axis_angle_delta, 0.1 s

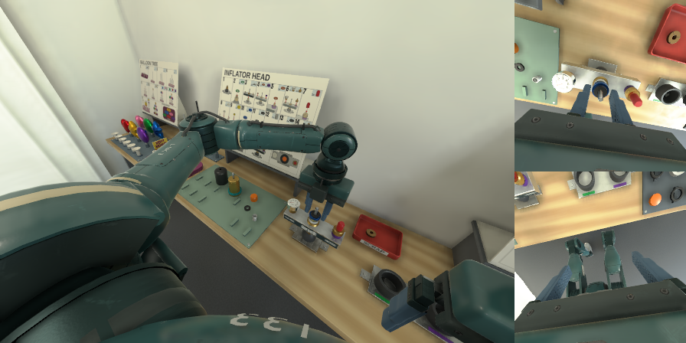R 243 -99 215, 0 0 -100, 0 -100 0, 110. L 437 114 118, 0 0 -100, 0 -100 0, 35. Base. Camera 98 53 481, 63 49 -60, 61 -79 0

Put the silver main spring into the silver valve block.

left position: 0.0 0.0 0.5
base: 0.0 0.0 0.0
